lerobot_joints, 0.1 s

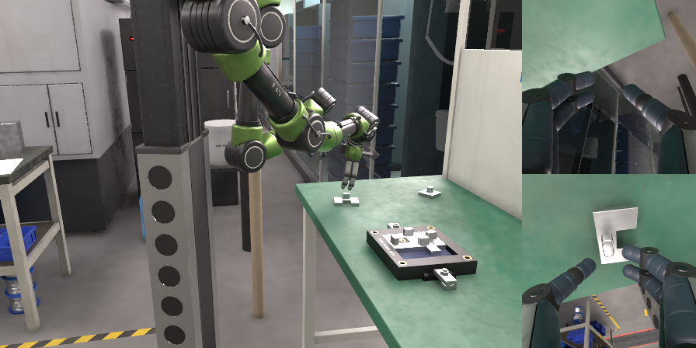R joints -59 40 52 29 -69 143, 351 356 69, -18 -9 -98, 9 -99 7, 29, tips 0 -23 145, 12 23 147, -12 22 146. L joints 45 -16 134 -45 -108 -77, 241 507 132, 20 34 -92, -93 37 -6, 32, tips 0 25 146, 12 -24 146, -12 -24 147. Torso joints 702. Base. Camera 310 -1100 549, -17 94 -29, 99 17 -2
{"right_j1.pos": -59.0, "right_j2.pos": 39.7, "right_j3.pos": 52.3, "right_j4.pos": 29.4, "right_j5.pos": -68.8, "right_j6.pos": 142.8, "right_grip.pos": 23, "right_thumb_x.pos": 0.0, "right_thumb_y.pos": -23.3, "right_thumb_z.pos": 145.4, "right_index_x.pos": 11.5, "right_index_y.pos": 22.6, "right_index_z.pos": 146.9, "right_middle_x.pos": -11.5, "right_middle_y.pos": 22.3, "right_middle_z.pos": 146.2, "left_j1.pos": 45.4, "left_j2.pos": -15.5, "left_j3.pos": 134.1, "left_j4.pos": -44.5, "left_j5.pos": -108.2, "left_j6.pos": -76.6, "left_grip.pos": 25, "left_thumb_x.pos": 0.0, "left_thumb_y.pos": 25.0, "left_thumb_z.pos": 145.8, "left_index_x.pos": 11.5, "left_index_y.pos": -23.7, "left_index_z.pos": 146.3, "left_middle_x.pos": -11.5, "left_middle_y.pos": -23.6, "left_middle_z.pos": 146.5, "t1.pos": 701.5, "forward.pos": 0.0, "left.pos": 0.0, "turn_left.pos": 0.0}

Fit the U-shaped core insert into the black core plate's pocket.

{"right_j1.pos": -59.1, "right_j2.pos": 39.8, "right_j3.pos": 52.5, "right_j4.pos": 29.4, "right_j5.pos": -68.9, "right_j6.pos": 142.9, "right_grip.pos": 23, "right_thumb_x.pos": 0.0, "right_thumb_y.pos": -22.4, "right_thumb_z.pos": 145.0, "right_index_x.pos": 11.5, "right_index_y.pos": 22.5, "right_index_z.pos": 147.0, "right_middle_x.pos": -11.5, "right_middle_y.pos": 22.4, "right_middle_z.pos": 146.2, "left_j1.pos": 45.3, "left_j2.pos": -15.3, "left_j3.pos": 134.1, "left_j4.pos": -44.6, "left_j5.pos": -108.4, "left_j6.pos": -76.9, "left_grip.pos": 25, "left_thumb_x.pos": 0.0, "left_thumb_y.pos": 25.6, "left_thumb_z.pos": 145.5, "left_index_x.pos": 11.5, "left_index_y.pos": -23.8, "left_index_z.pos": 146.3, "left_middle_x.pos": -11.5, "left_middle_y.pos": -23.7, "left_middle_z.pos": 147.0, "t1.pos": 698.4, "forward.pos": 0.2, "left.pos": 0.0, "turn_left.pos": 0.0}
